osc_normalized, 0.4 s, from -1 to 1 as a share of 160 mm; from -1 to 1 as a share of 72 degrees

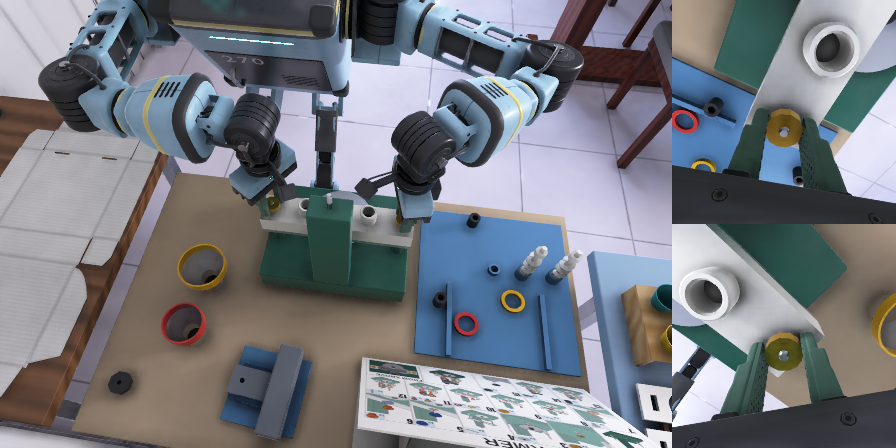R 460 86 185, 0 0 -100, 84 -55 0, 29. L 460 336 186, 0 0 -100, -97 -23 0, 27. Base. Camera 887 277 871, -50 -8 -86, -14 99 -1

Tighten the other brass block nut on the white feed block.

[0.000, 0.000, 0.000, 0.003, 0.004, -0.627, 1.00, 0.005, -0.001, -0.001, -0.002, -0.001, -0.625, 1.00, 0.000, 0.000, 0.000]
